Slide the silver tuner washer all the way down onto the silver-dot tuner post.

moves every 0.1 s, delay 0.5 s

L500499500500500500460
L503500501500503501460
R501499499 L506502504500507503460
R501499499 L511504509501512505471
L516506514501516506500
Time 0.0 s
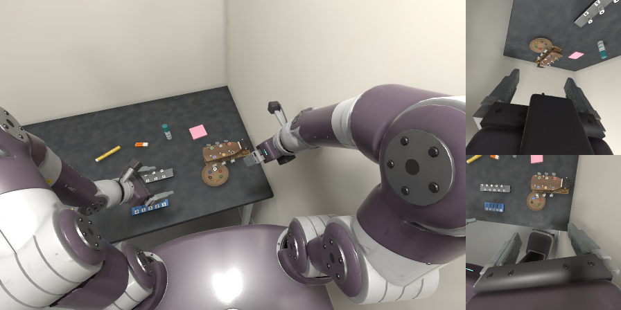C558 R520635335471590532584508553094e540533268 L442660327545573552438483577094e423550287

L519507516501518506500
L519508517501519507500
L519508517501519507500
L519509516501518507500
L518509516502518507500
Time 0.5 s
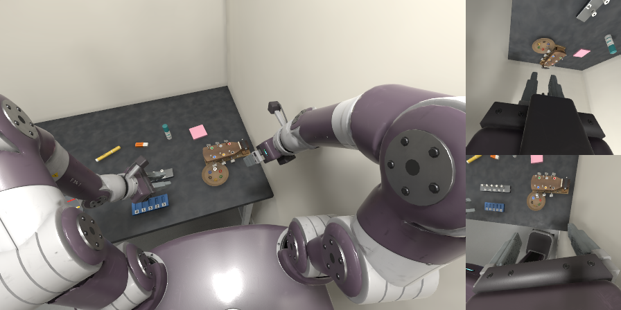C558 R520635335471590532584508553094e540533268 L445662330547575546449480584025e424551290

L518509516502519506500
L517510515501519506500
L517511515501518507500
L517512515502518507500
L517512515502518507500
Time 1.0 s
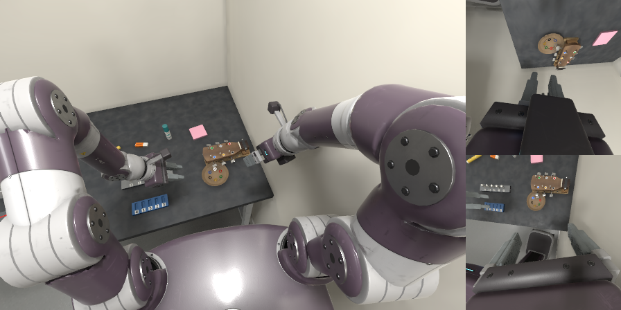C558 R520635335472590532584508553094e540533268 L456667339550581531483474595025e431554300

L516513515501518507500
L515514514501518506500
L514515513501518506500
L514516513502518507500
L513517513502518507500
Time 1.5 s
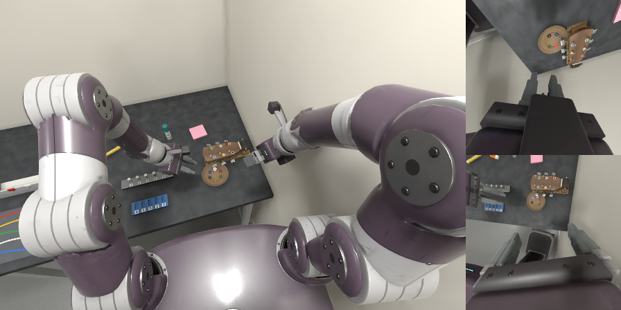C558 R520635335472590532584508553094e540533268 L465673347548586515520472594025e439559310

L513518512502518507500
L512519510501518507500
L511520510501518507500
L509521509502518506500
L508522508502518506500
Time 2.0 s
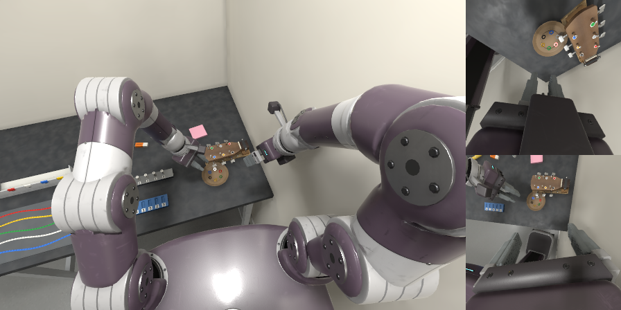C558 R520635335472590532585508553094e540533268 L473682355540592502553475581025e447567319

L507523507502518507500
L506524507502518507500
L505525505501518507500
L503525504501518507500
L502525502502518507500
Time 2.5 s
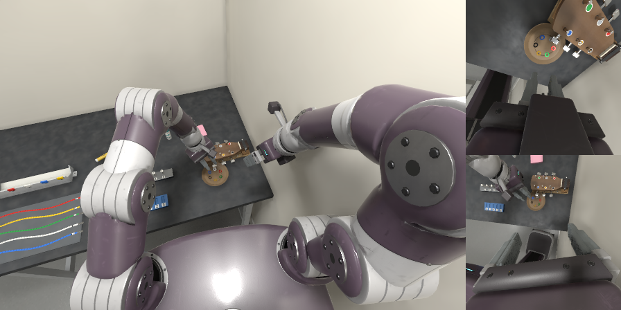C558 R520635335471590532584508553094e540533267 L478693360527596492580482558025e456579326

L501526501502518507500
L500522500502515505500
L499516499501510503500
L499510499501505502500
L499505499501502501500
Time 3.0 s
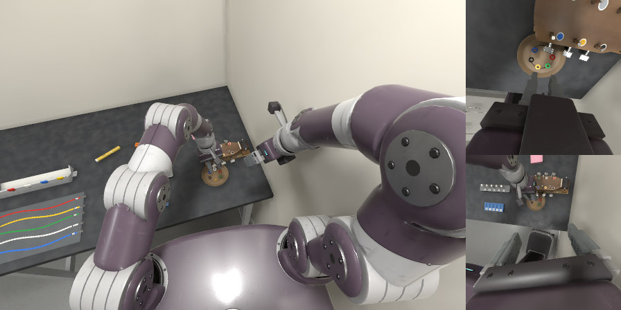C558 R520635335471590532584508553094e540533267 L481707363511599487596493528025e463594330

L499502499
hold
hold
hold
hold
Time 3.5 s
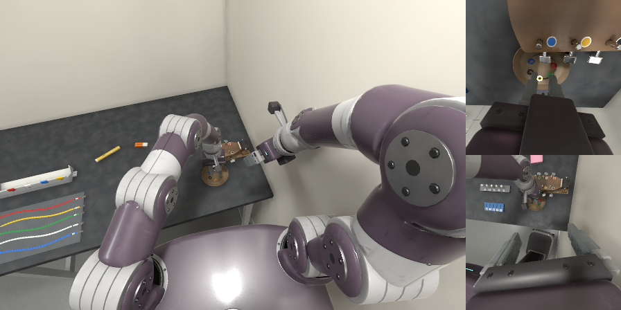C558 R520635335471590532584508553094e540533267 L481716364501599488600500508025e468604330

L500499499
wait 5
L499498499
L499498498
hold
hold
L499500499500500500486
L497504499
L496509498500501501500
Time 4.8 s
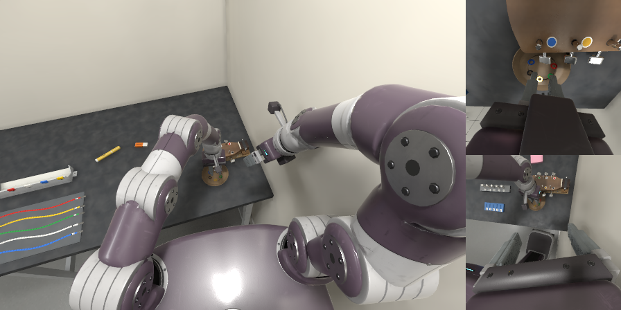C558 R520635335471590532584508553094e540533267 L481716364501599488600500508025e468604330

L497510498
L498509499
L499507499
L500506499
L500504499
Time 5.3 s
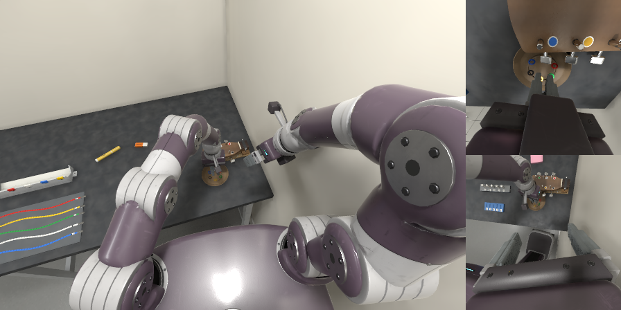C558 R520635335471590532584508553094e540533267 L480717364501599488600500508011e468605330

L500503499
L499502499
L499502499
hold
hold
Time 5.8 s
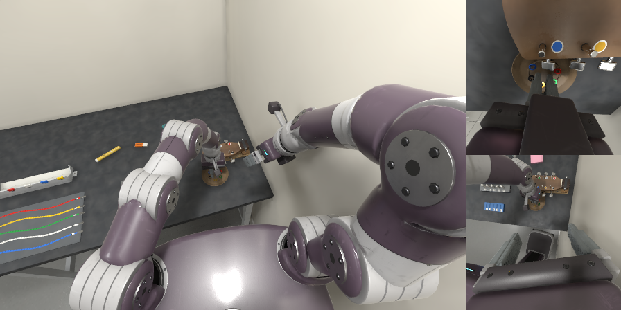C558 R520635335471590532584508553094e540533267 L480722363500599488600501507011e468609331

hold
hold
L498501497
L497501496
L496501494
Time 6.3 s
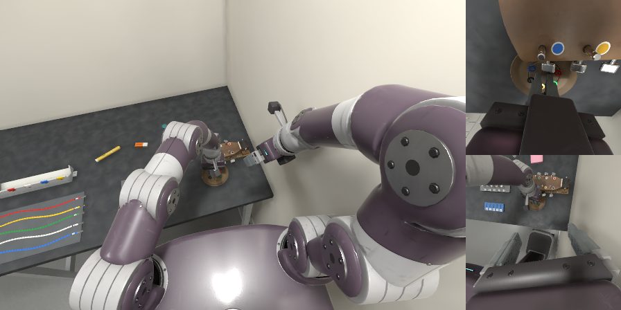C558 R520635335471590532584508553094e540533268 L480723364500599488600500507011e467610331

L495501492
L494501492
L493501491
L493501490
L493501491
L494501491
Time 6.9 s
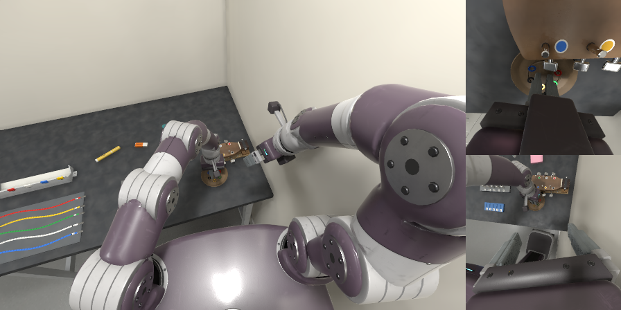C558 R520635335471590532584508553094e540533268 L479723363501599488600500507011e467610331

L495501492
L495501493499500500500
L496501495
L497501496
L498501496
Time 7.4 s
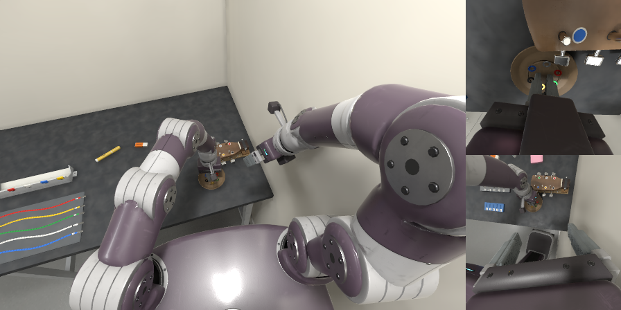C558 R520635335471590532584508553094e540533268 L476723359501599488600500507011e466607331

hold
hold
hold
L500499498
L500498499
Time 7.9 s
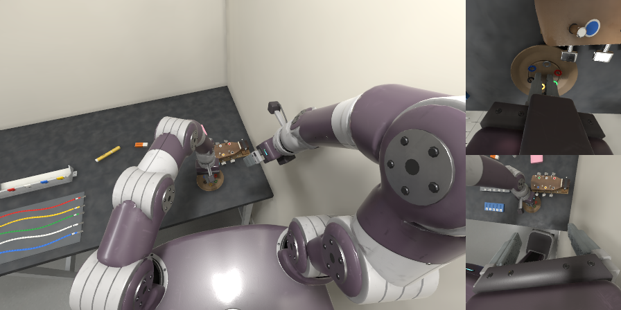C558 R520635335471590532584508553094e540533268 L474723358501599488600500507011e465606331

L500498502
L499498504
L499499505
L499500506
L499500506
L499499504
hold
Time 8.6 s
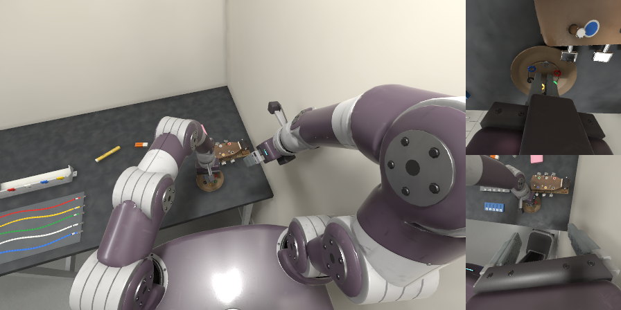C558 R520635335471590532584508553094e540533267 L474723358501599488600500507011e465606331

hold
hold
hold
L500500500
L499500501
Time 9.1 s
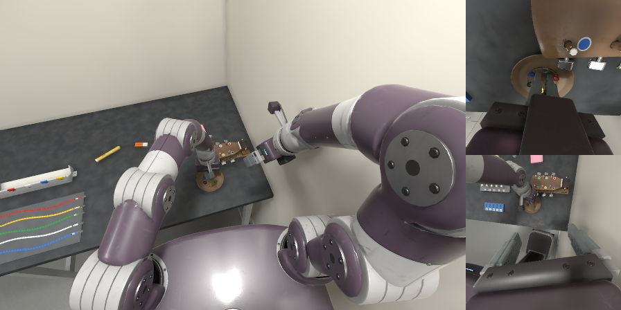C558 R520635335471590532584508553094e540533267 L474723361501599487600500507011e464608331

L499499501
L499499502
hold
L500499501
hold
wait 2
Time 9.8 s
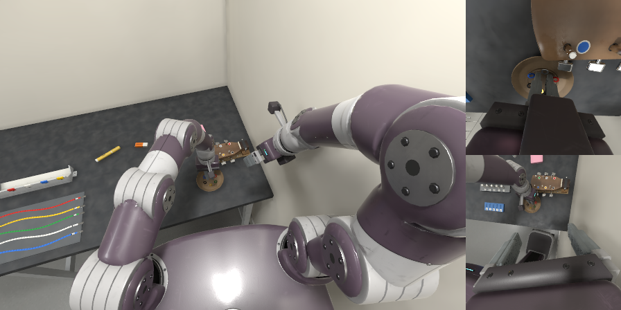C558 R520635335471590532584508553094e540533267 L474723362501599487600500507011e464608331

hold
hold
hold
hold
hold
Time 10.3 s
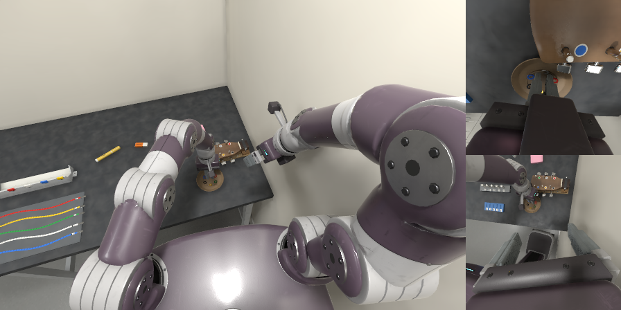C558 R520635335471590532584508553094e540533267 L474723362501599487600500507011e464609331

hold
hold
hold
hold
L500499496
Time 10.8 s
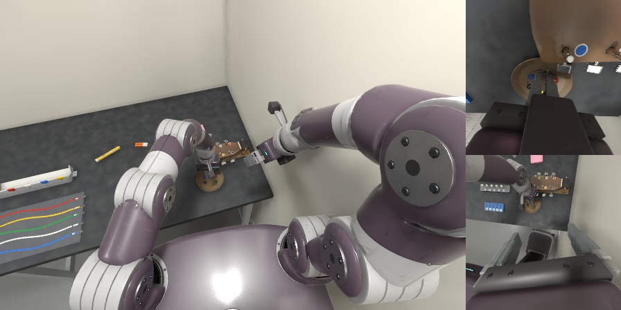C558 R520635335471590532584508553094e540533267 L474723362501599487600500507011e464609331

L500498494501501500500
L500494494506505499500
L500491495512510499508
L500491499514513499500
L500493503515514499500
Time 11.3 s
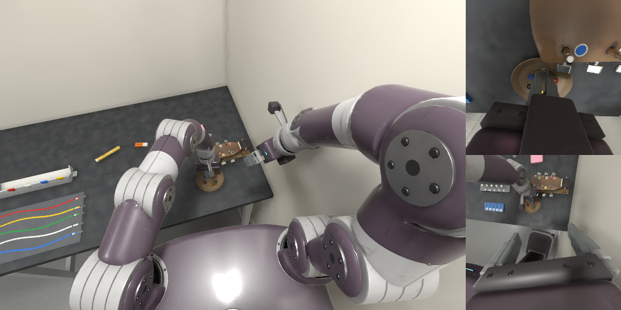C558 R520635335471590532584508553094e540533267 L474723362501599488600500507011e464609331

L500495506515513499500
L500496506515513499500
L500497506515513500500
L500497506515513500500
L500497506515513501500
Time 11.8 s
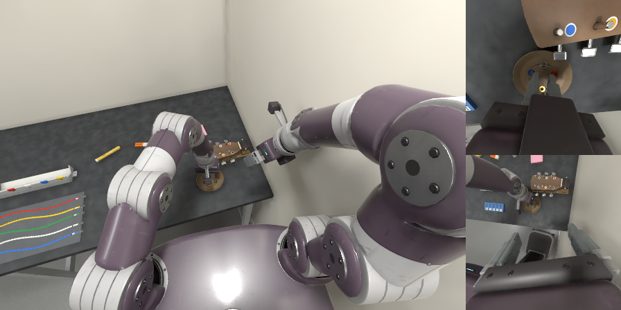C558 R520635335471590532584508553094e540533268 L474720361502600504600498492019e465601330

L500498506515513501500e499503502
L500500506511513499500
L501502506506513496500
L501503506503514493500
L500502506501514492500
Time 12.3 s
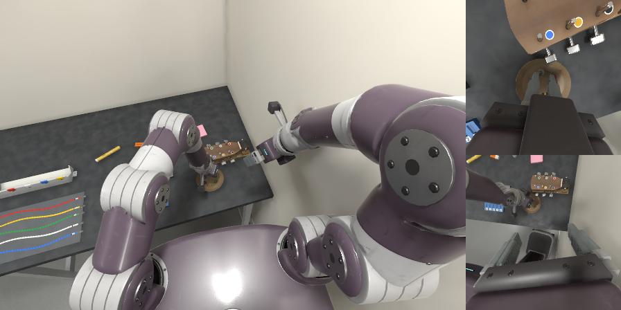C558 R520635335471590532584508553094e540533268 L475719365508595530595502468019e465597328

L499501503500509495500
L499500500
hold
hold
hold
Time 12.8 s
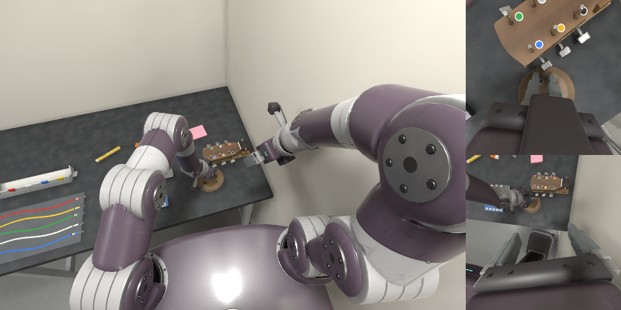C558 R520635335471590532584508553094e540533268 L475720368523589539584502446019e460601330

hold
hold
L500501499
L500502499
L500503499
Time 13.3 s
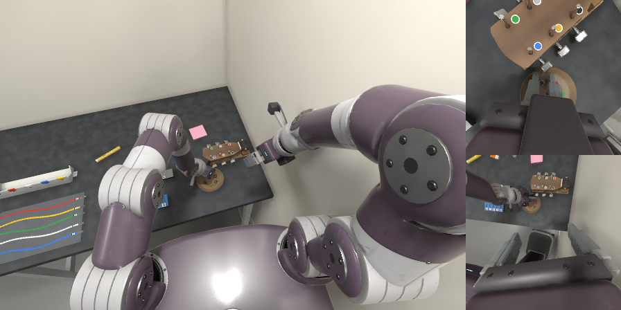C558 R520635335471590532584508553094e540533268 L475721369527589538581500442019e457602331

L500503499
L500502499
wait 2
L499499499500500500497
hold
L500499499500500500497
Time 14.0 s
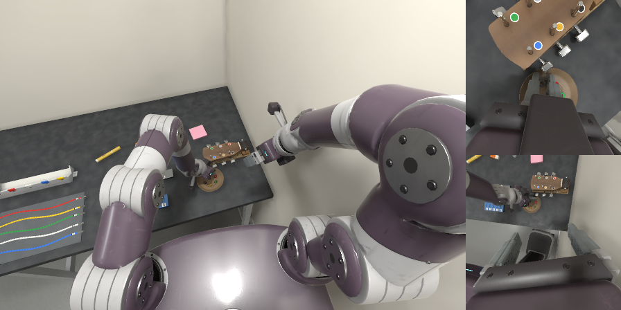C558 R520635335471590532584508553094e540533268 L475722369527589538581500442019e457603331

hold
hold
hold
L500496499
L499492499
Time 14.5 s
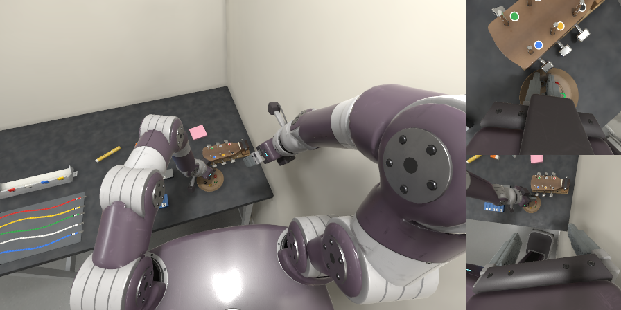C558 R520635335471590532584508553094e540533268 L475722369527589538581500442014e457604331

L498486498500501500500
L498479497
L499468501500502500500
L500460507500502500500
L503461518500503500500
L508467529500503500500
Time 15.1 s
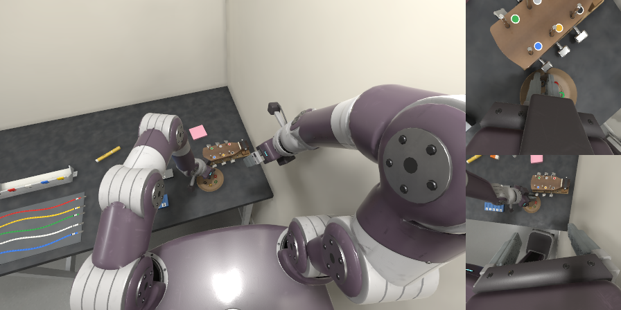C558 R520635335471590532584508553094e540533268 L475720369527589538581500442014e457602331

L511478538500503499500
L513488542500502499500
L514498542500502500500
L513506540500502500500
L509511529500502500500
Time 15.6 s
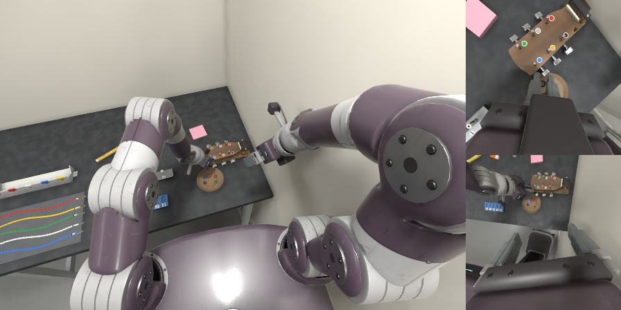C558 R520635335471590532584508553094e540533268 L476703374528589537579500438014e455588329

L505513518
L503510508
L502506503
hold
hold
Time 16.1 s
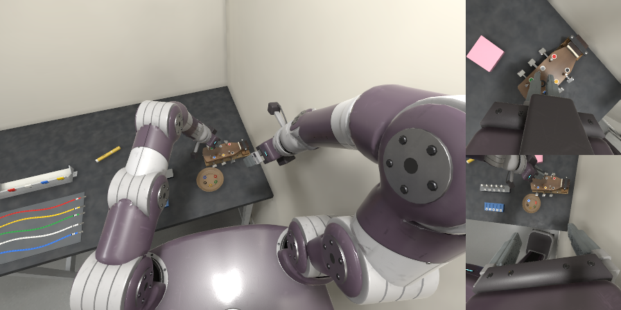C558 R520635335471590532584508553094e540533268 L483701395530589535576500435014e458594332

hold
hold
hold
hold
hold
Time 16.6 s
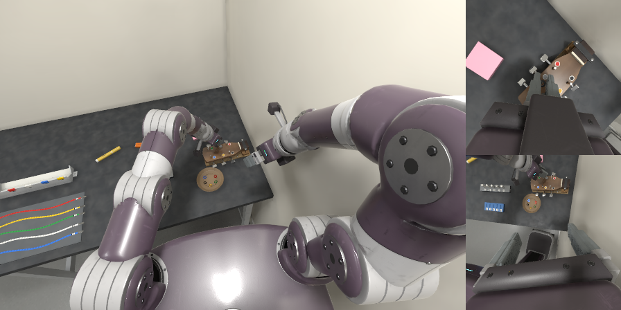C558 R520635335471590532584508553094e540533268 L484705399530589535576500435014e459602333

hold
hold
L499501499
L499503500
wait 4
L499499499
hold
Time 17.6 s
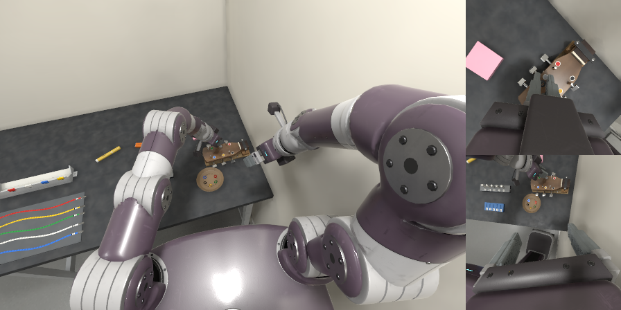C558 R520635335471590532584508553094e540533268 L484706399530589535576500435014e458603333

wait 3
L500501499
L500503499
L500504499
L500504499
L499504498
L499505498
L500505499
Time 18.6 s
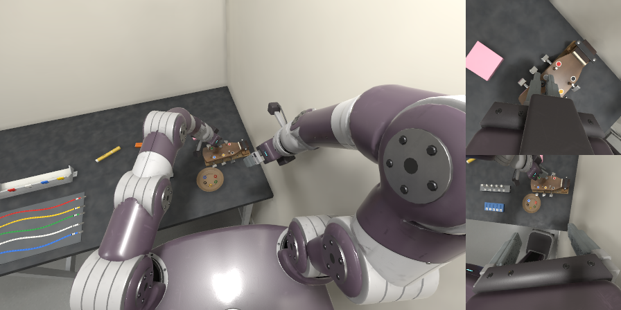C558 R520635335471590532584508553094e540533268 L484706399530589535576500435014e458603333

L500505499
L500504499
L499503499
hold
hold
